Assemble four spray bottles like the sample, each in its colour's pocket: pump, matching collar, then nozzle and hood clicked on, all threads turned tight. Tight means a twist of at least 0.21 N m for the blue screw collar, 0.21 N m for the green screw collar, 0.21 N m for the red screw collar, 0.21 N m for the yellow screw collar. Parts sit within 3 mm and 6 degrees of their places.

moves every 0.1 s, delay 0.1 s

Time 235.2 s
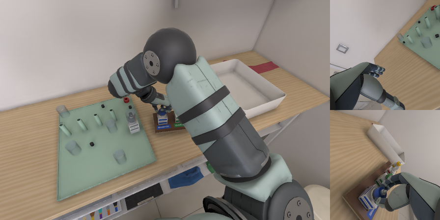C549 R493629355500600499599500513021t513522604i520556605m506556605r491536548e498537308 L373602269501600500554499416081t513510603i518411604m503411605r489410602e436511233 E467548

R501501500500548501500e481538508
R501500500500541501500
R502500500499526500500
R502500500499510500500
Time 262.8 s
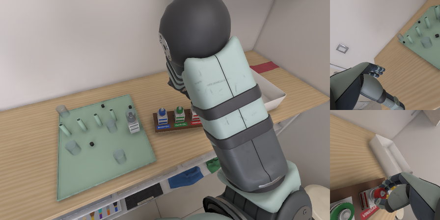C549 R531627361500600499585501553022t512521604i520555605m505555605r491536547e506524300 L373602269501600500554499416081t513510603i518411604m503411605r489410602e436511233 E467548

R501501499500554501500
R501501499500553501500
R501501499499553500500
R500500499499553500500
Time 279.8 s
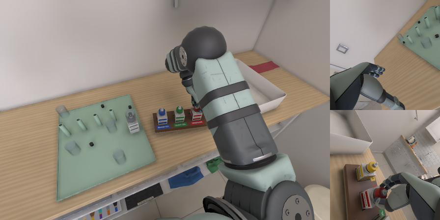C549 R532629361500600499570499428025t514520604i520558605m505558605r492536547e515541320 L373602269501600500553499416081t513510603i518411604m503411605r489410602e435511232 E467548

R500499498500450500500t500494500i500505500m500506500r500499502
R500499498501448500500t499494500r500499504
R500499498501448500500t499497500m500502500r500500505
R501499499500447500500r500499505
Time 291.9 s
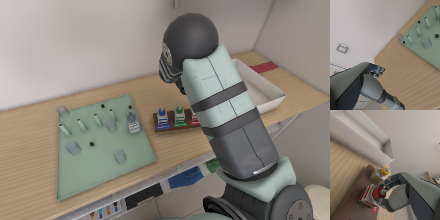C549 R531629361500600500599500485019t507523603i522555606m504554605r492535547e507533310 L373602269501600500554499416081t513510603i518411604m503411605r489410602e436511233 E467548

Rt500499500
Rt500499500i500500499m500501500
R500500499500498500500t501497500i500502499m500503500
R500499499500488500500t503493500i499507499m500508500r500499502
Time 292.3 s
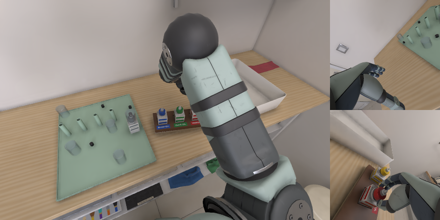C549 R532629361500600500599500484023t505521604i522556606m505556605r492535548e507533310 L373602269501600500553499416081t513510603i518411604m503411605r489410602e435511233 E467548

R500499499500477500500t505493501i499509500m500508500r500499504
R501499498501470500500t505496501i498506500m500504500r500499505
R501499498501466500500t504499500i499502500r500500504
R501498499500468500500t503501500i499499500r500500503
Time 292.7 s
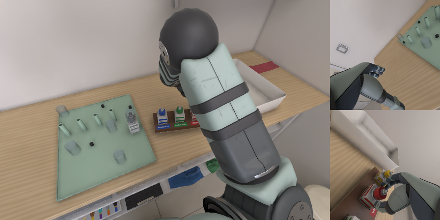C549 R531629361500600500599500513037t509514604i521564605m505564605r492534552e505529306 L373602269501600500554499416081t513510603i518411604m503411605r489410602e436511233 E467548

R501499500500473500500r500500502
R500500500500484500500e497497494
hold
hold
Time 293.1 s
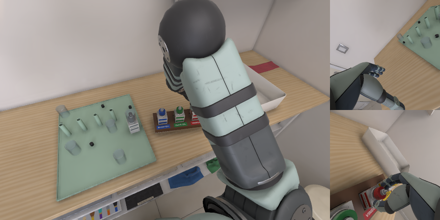C549 R531629361499600500587501550036t512515604i520563605m505564605r492534555e505526302 L373602269501600500553499416081t513510603i518411604m503411605r489410602e435511233 E467548

R501499499500500500500
hold
hold
R500499500t500501500i500499500m500498500
Rt500505500i500495500m500495500
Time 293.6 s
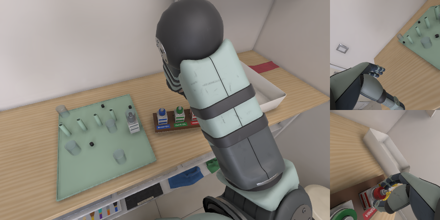C549 R531629361500600500586500550036t512515604i520563605m505564605r492534555e504526301 L373602269501600500553499416081t513510603i518411604m503411605r489410602e436511233 E467548

R501499500t500508500i500492500m500492500
Rt500510500i500490500m500490500
Rt501506499i500498500m500497499
R500499499t502515495i499495498m500495497r500500498
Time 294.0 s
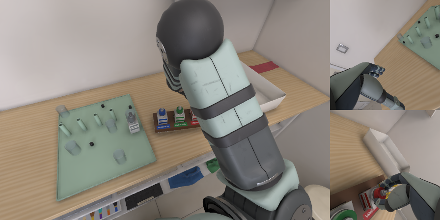C549 R531629361500600500587500550024t512520605i520557605m505557605r492534555e505526301 L373602269501600500553499416081t513510603i518411604m503411605r489410602e436511233 E467548

Rt503525490i498490496m499490495
R500499499500502500500t503525490i498488496m499488495r500500497
R501500499500513500500t502525491i498486496m499486495
R501502499500525500500r500500498
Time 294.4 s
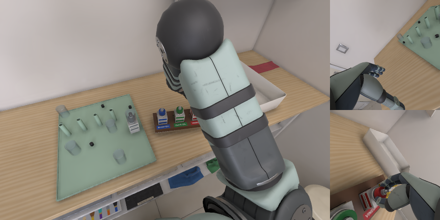C549 R531629361500600500587501549021t513524603i520557605m505557605r492534553e505526301 L373602269501600500554499416081t513510603i518411604m503411605r489410602e436511233 E467548

R500502499499530500500t503524491r500500498
R500501499499529500500t506524491r500500498
R501502499500526500500
R501501498500522500500t512525491m500485494r500500498
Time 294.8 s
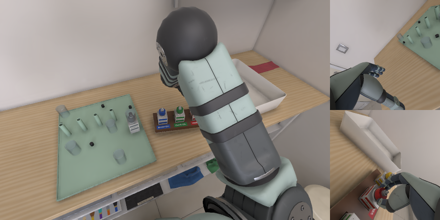C549 R531629361500600499599500512020t506524603i520555605m505557605r492534551e505530306 L373602269501600500553499416081t513510603i518411604m503411605r489410602e436511233 E467548

R501501498499517501500
R501501498499512501500
R501501498500507500500t515525491r500501499
hold
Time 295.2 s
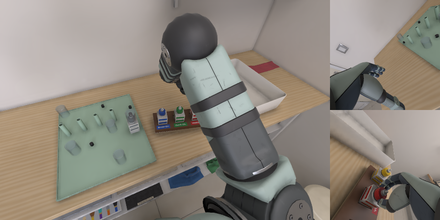C549 R531629361500600499599500487019t505524603i521555605m505556605r492534549e506533310 L373602269501600500554499416081t513510603i518411604m503411605r489410602e436511233 E467548

R500500499t516525490r500501499
hold
Rt513520494i498491497m499490496r500501499
Rt504507499i499497499m500497499r499500500
Rt499500500i500499500m500501500r500500501
R501499500t499499500i499500500
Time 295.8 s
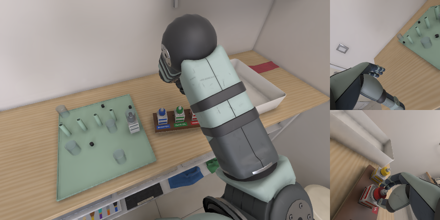C549 R531629361500600499599500485020t506523603i521556605m505556605r491535547e506533310 L373602269501600500554499416081t513510603i518411604m503411605r489410602e436511233 E467548

Ri500501500
Rt501499500m500501500
Rt501497500i500503500m500503500
Rt504492500i500507500m500507500r500499502
Rt506489501i499510500m500509500r500499504
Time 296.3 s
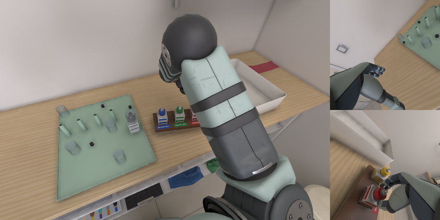C549 R531629361500600499599500484025t504521603i521558605m506558605r492535548e506533310 L373602269501600500553499416081t513510603i518411604m503411605r489410602e436511233 E467548

Rt506493501i499507500m500506500r500499505
Rr500499504
Rt503499500r500500503
hold
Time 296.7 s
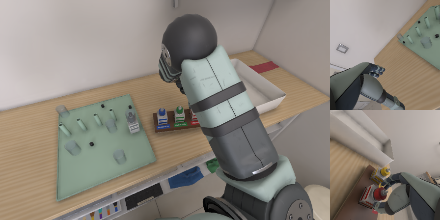C549 R531629361500600499599500484042t511512604i520566605m506566605r492534553e506533310 L373602269501600500554499416081t513510603i518411604m503411605r489410602e436511233 E467548

R501498499t501500500
R501492499r500500501
R500484499500499500500
R496477498500492500500
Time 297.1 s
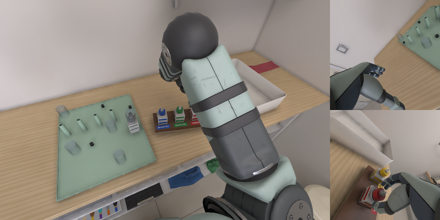C549 R532627361500600499599500484042t512512604i520566605m506566605r492534555e506532309 L373602269501600500553499416081t513510603i518411604m503411605r489410602e436511233 E467548

R491475496500485500500
R484480495500477500500
R477488495500471500500
R474495495500468500500
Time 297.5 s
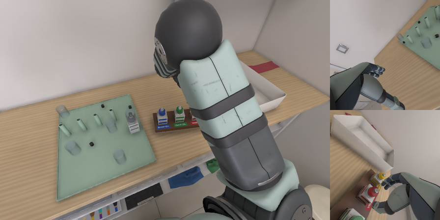C549 R526618360500600499599500511042t512512604i520567605m506566605r492534555e504526301 L373602269501600500554499416081t513510603i518411604m503411605r489410602e436511233 E467548

R474499496500468500500
R477502496500472500500e499493488
R481504496500476500500
R487506497500482501500
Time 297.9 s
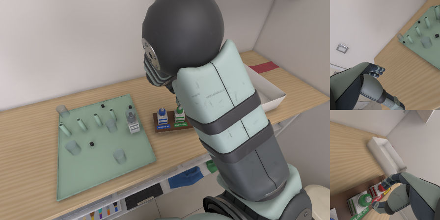C549 R515618359500600499585500553042t512512604i520567605m506566605r492534555e501522292 L373602269501600500554499416081t513510603i518411604m503411605r489410602e436511233 E467548

R492507498500488501500e502500502
R496504499500494500500e503500505
R500501500500498500500
hold
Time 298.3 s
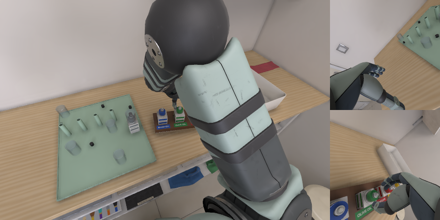C549 R512621358500600499576501566042t512512604i520567605m506566605r492534555e502521292 L373602269501600500554499416081t513510603i518411604m503411605r489410602e436511233 E467548

hold
R501508499t500502500i500499500m500498500
R501516499501500500500m500499500
R501520499t501506500i500497500m500497500r500500499
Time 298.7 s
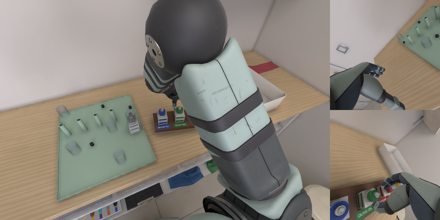C549 R512623358500600499575501566041t512513604i520566605m506566605r492534555e502522293 L373602269501600500554499416081t513510603i518411604m503411605r489410602e435511233 E467548

R501518500t500502500r499500500
R501511500t500503500i500499500r500500499
R501504499t500506499i499497500m500496499r500500498
Rt500499500i500499500m499500500r500500501
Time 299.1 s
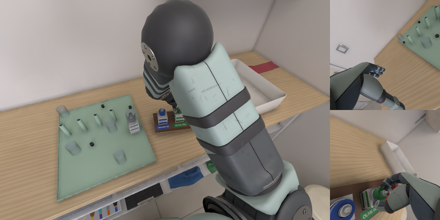C549 R512629358500600500575500566035t513516604i520564605m506563605r491534555e500525296 L373602269501600500553499416081t513510603i518411604m503411605r489410602e435511233 E467548

Rt500498500m500501500r500500501
hold
Rt500501500i500499500m500499500
R501498500t500505500i500495500m500495500
R500497500499500500500t500509500i500492500m500491500
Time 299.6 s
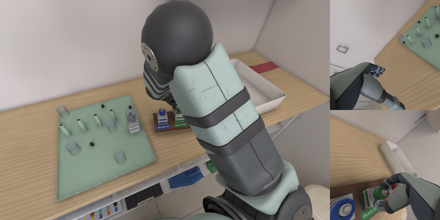C549 R512629358500600500575500566035t513516604i520563605m505563605r492534555e500525297 L373602269501600500554499416081t513510603i518411604m503411605r489410602e435511233 E467548

Rt500510500i500490500m500490500
Rt500505499i500498499m500498499
R501499499t502516495i499495498m500495497r500500498
Rt503526490i498491496m499491495
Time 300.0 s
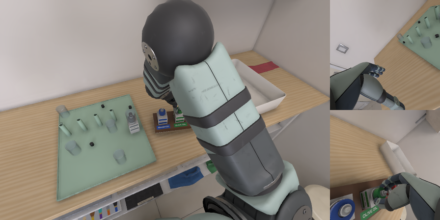C549 R512629358500600499575501566024t512520605i520556606m505556606r492534555e500525297 L373602269501600500554499416081t513510603i518411604m503411605r489410602e435511233 E467548

Rt503525490i498488496m499489495r500500497
R501499499500502500500t502525491i498485496m499487495
R501500499500514500500t502524491r500500498
R500502499500525500500r500500498
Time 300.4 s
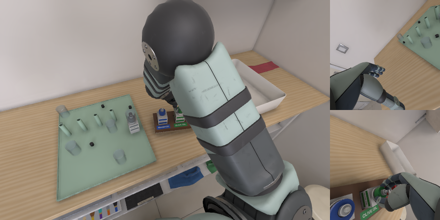C549 R512629358500600499576501565021t513524604i520558605m504557604r492534552e500525296 L373602269501600500553499416081t513510603i518411604m503411605r489410602e435511233 E467548

R500502499500529500500r500500498
R501501499500529500500
R502501499500526500500t509525490i498488496r500500498
R501501498500522500500
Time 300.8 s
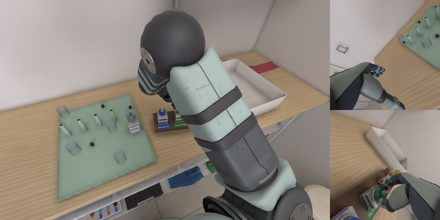C549 R512629358500600499595500530020t506524603i521555605m505557605r492534550e499530301 L373602269501600500553499416081t513510603i518411604m503411605r489410602e436511233 E467548

R501501498500517500500t513525491m500486495r500501498
R501501498499512500500
Rt516524490
hold
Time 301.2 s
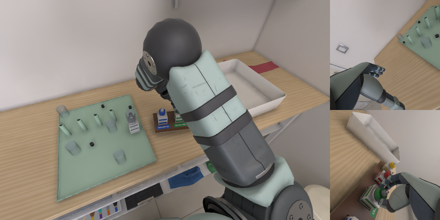C549 R512629358500600499600500506019t504525603i522554605m505557605r492535548e499533304 L373602269501600500554499416081t513510603i518411604m503411605r489410602e436511233 E467548

Rt516525490i496488496r500501499
hold
Rt512519494i497489497m500492497
R501500500500501500500t504507499i500496499m500497499
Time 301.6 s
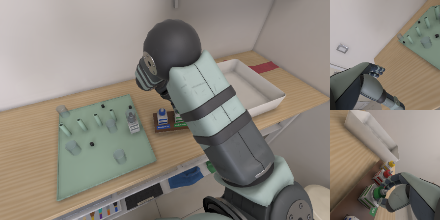C549 R512629358500600499600500504019t507524603i521556605m505555604r492536547e499533305 L373602269501600500554499416081t513510603i518411604m503411605r489410602e436511233 E467548

Rt499500500i501500500m500501500r500499501
R501500501t500499500
R501499500i500501500m500501500
Rt501499500m500501500
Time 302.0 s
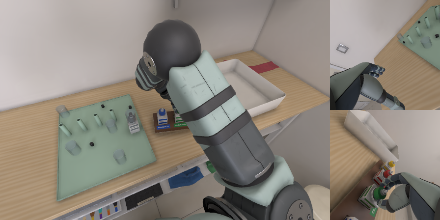C549 R512629358500600499600500504022t506522603i522557605m505557605r492535548e499533305 L373602269501600500553499416081t513510603i518411604m503411605r489410602e435511233 E467548

Rt501498500i500503500m500503500
Rt503492500i499507500m500507500r500500502
Rt506488501i499510500m500509501r500499504
Rt505492501i499507500r500499505
Ri499503500r500499505
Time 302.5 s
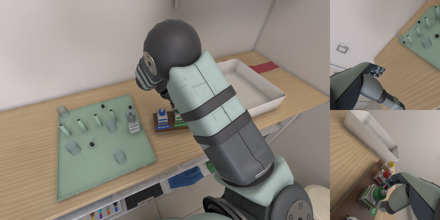C549 R512629358500600499600500504035t509516604i521564605m505563605r492535550e499533305 L373602269501600500554499416081t513510603i518411604m503411605r489410602e436511233 E467548

Ri499500500m500501500
Rt501500500r500500502
hold
hold
R501500500
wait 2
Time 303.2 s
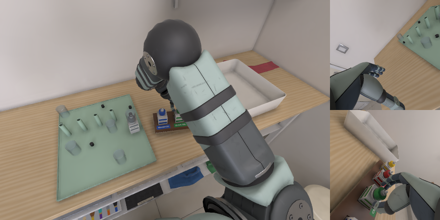C549 R512629358500600499600500504042t512512604i520567605m505566605r492534555e499533305 L373602269501600500554499416081t513510603i518411604m503411605r489410602e436511233 E467548

hold
R500491499t500504500i500497500m500496500
R499481499500498500500t500505500i500495500m500495500
R492473502501490500500i500495500m500495500
R484472504500481500500t500504500i500495500m500496500
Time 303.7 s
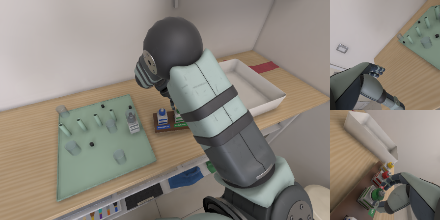C549 R512626358500600499600500505037t512514604i520564605m505563605r492534555e499531303 L373602269501600500553499416081t513510603i518411604m503411605r489410602e436511233 E467548

R472481508500472500500t501500500i500499500m500499500
R464492512500465500500t501505499i500498499m500497499r500500499e491499487
R460498515500463500500t500501500i500499500m500499500r500500501e497501496
R460500515500462500500i500499500e499501500
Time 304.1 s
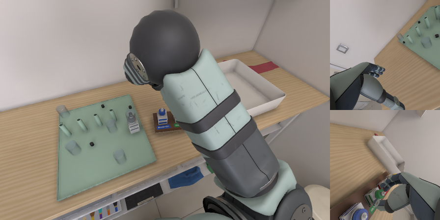C549 R501618362500600499591500543031t513517604i520561605m505560605r492534555e496528295 L373602269501600500554499416081t513510603i518411604m503411605r489410602e436511233 E467548

R460500515500462501500t500503500i500498500m500498500r500500499e502500504
R460499514500462501500t500500501i500499500m501500500r500501500e503501505
R461501514500463500500t500502500m500499500r500500499e502503506
R460503514501463500500t500499500m500501500r500500501
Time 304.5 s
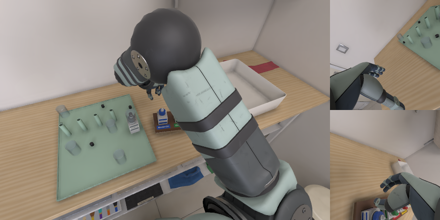C549 R483618369500600499554501584026t513520604i520559605m505558605r492534555e497527295 L373602269501600500553499416081t513510603i518411604m503411605r489410602e436511233 E467548

R460507515500462501500
R461511515500462501500
R462519514500462500500
R465527513500463500500
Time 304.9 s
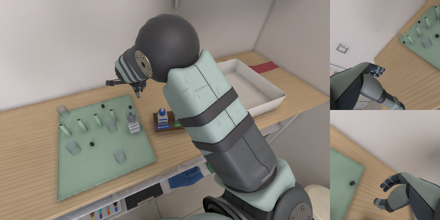C549 R465621376500600499500501600027t513519604i520559605m505559605r492534556e497531300 L373602269501600500554499416081t513510603i518411604m503411605r489410602e436511233 E467548

R473535510500468501500
R482538507500475501500
R491534503500483500500
R497524501500490500500
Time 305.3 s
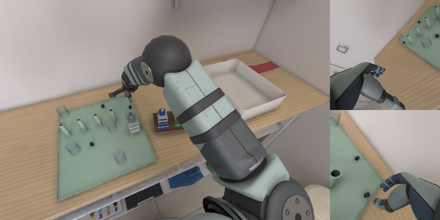C549 R453635380500600499455501589028t513519604i520559605m505559605r492534556e497542310 L373602269501600500553499416081t513510603i518411604m503411605r489410602e436511233 E467548

R500512499500495501500
hold
R501500499
hold
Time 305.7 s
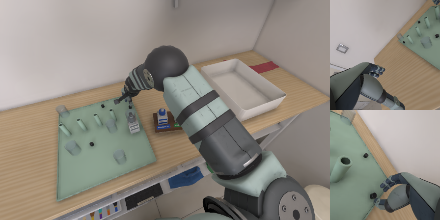C549 R452641380500600499446501584028t513519604i520559605m505559605r492534556e497547314 L373602268501600500554499416081t513510603i518411604m503411605r489410602e436511232 E467548

R501501499
R501506499
R500512499
R500516499
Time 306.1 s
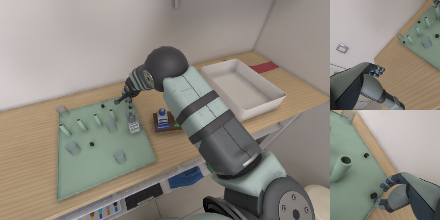C549 R452643380499600499446501584028t513519604i520559605m505559605r492534556e497548314 L373602269501600500553499416081t513510603i518411604m503411605r489410602e436511233 E467548

R500515500500500500500
R501509499
hold
R501499499
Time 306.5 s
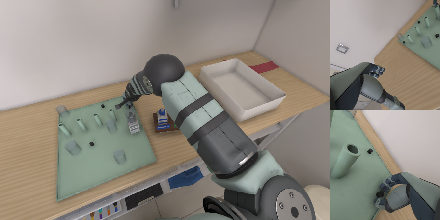C549 R451649380500600498446501584028t513519604i520559605m505559605r492534556e496553315 L373602269501600500553499416081t513510603i518411604m503411605r489410602e436511232 E467548

hold
Rt500502500i500499500m500498500
R501499499t500505500i500496500m500495500
R501498499
